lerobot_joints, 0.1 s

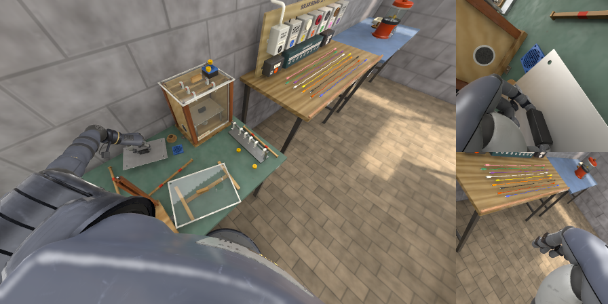R joints -7 125 28 103 111 -65 29, 497 -354 1316, 0 0 -100, 100 0 0, 96, tips 15 -12 123, 21 106 124, 4 106 125, -13 107 122, -28 104 102. L joints 0 56 4 48 101 -67 -103, 386 621 779, 9 8 -99, -67 75 0, 27, tips 15 -17 124, 16 -75 125, 6 -44 65, -10 -41 58, -21 -40 52. Torso joints 764. Base. Head 21 56. Camera 117 26 1463, 52 20 -83, 36 -93 0
{"right_j1.pos": -7.1, "right_j2.pos": 124.7, "right_j3.pos": 27.7, "right_j4.pos": 102.7, "right_j5.pos": 111.0, "right_j6.pos": -65.0, "right_j7.pos": 29.0, "right_grip.pos": 100, "right_thumb_x.pos": 14.9, "right_thumb_y.pos": -12.0, "right_thumb_z.pos": 123.1, "right_index_x.pos": 21.1, "right_index_y.pos": 105.6, "right_index_z.pos": 124.2, "right_middle_x.pos": 3.9, "right_middle_y.pos": 106.3, "right_middle_z.pos": 125.3, "right_ring_x.pos": -12.6, "right_ring_y.pos": 106.7, "right_ring_z.pos": 121.6, "right_little_x.pos": -28.2, "right_little_y.pos": 104.4, "right_little_z.pos": 102.2, "left_j1.pos": 0.2, "left_j2.pos": 56.2, "left_j3.pos": 4.3, "left_j4.pos": 48.4, "left_j5.pos": 101.1, "left_j6.pos": -67.5, "left_j7.pos": -103.2, "left_grip.pos": 28, "left_thumb_x.pos": 14.7, "left_thumb_y.pos": -17.1, "left_thumb_z.pos": 124.3, "left_index_x.pos": 16.4, "left_index_y.pos": -75.0, "left_index_z.pos": 125.4, "left_middle_x.pos": 6.2, "left_middle_y.pos": -43.9, "left_middle_z.pos": 65.1, "left_ring_x.pos": -9.7, "left_ring_y.pos": -40.9, "left_ring_z.pos": 57.8, "left_little_x.pos": -21.3, "left_little_y.pos": -40.1, "left_little_z.pos": 52.2, "t1.pos": 764.2, "forward.pos": 0.0, "left.pos": 0.0, "turn_left.pos": 0.0, "pan.pos": 20.9, "tilt.pos": 56.4}

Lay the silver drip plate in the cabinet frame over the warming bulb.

{"right_j1.pos": -7.1, "right_j2.pos": 124.6, "right_j3.pos": 27.7, "right_j4.pos": 102.6, "right_j5.pos": 111.0, "right_j6.pos": -65.0, "right_j7.pos": 28.8, "right_grip.pos": 100, "right_thumb_x.pos": 14.9, "right_thumb_y.pos": -12.0, "right_thumb_z.pos": 123.1, "right_index_x.pos": 21.1, "right_index_y.pos": 105.6, "right_index_z.pos": 124.3, "right_middle_x.pos": 3.9, "right_middle_y.pos": 106.3, "right_middle_z.pos": 125.3, "right_ring_x.pos": -12.6, "right_ring_y.pos": 106.7, "right_ring_z.pos": 121.6, "right_little_x.pos": -28.2, "right_little_y.pos": 104.3, "right_little_z.pos": 102.2, "left_j1.pos": -12.8, "left_j2.pos": 61.3, "left_j3.pos": 9.9, "left_j4.pos": 64.4, "left_j5.pos": 105.0, "left_j6.pos": -64.0, "left_j7.pos": -93.1, "left_grip.pos": 13, "left_thumb_x.pos": 17.3, "left_thumb_y.pos": -48.4, "left_thumb_z.pos": 115.3, "left_index_x.pos": 19.4, "left_index_y.pos": -42.8, "left_index_z.pos": 115.2, "left_middle_x.pos": 6.2, "left_middle_y.pos": -43.8, "left_middle_z.pos": 64.1, "left_ring_x.pos": -9.7, "left_ring_y.pos": -41.2, "left_ring_z.pos": 57.3, "left_little_x.pos": -21.0, "left_little_y.pos": -40.5, "left_little_z.pos": 51.6, "t1.pos": 763.5, "forward.pos": 0.0, "left.pos": 0.0, "turn_left.pos": 0.0, "pan.pos": 20.8, "tilt.pos": 56.4}
